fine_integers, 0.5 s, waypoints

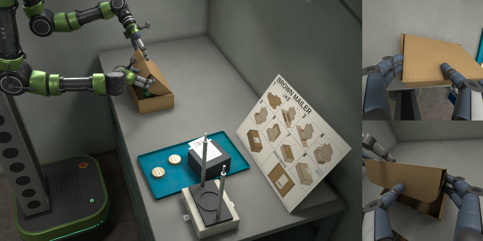R 488 -136 967, 77 39 -50, 38 -92 -14, 78, tips 0 -47 146, 12 50 146, -12 46 147. L 536 15 978, 27 -27 -93, -1 -96 27, 77, tips 0 47 145, 12 -47 147, -12 -48 147. Base. Camera 175 -1364 1814, 28 70 -66, 93 -37 0
48798,-13625,96664,-24497,-3844,-13645,7821,0,-4733,14581,1152,5035,14635,-1151,4561,14662,53580,1513,97781,28386,435,3864,7664,0,4660,14518,1152,-4671,14650,-1151,-4757,14693,0,0,0

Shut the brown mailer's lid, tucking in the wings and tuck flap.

48053,-13332,93264,-26861,-3842,-16129,6049,0,-4163,14495,1151,4479,14717,-1151,4051,14660,51612,1428,95981,28919,-1416,5165,7406,0,4809,14597,1152,-4583,14650,-1152,-4266,14683,-67,-35,-2
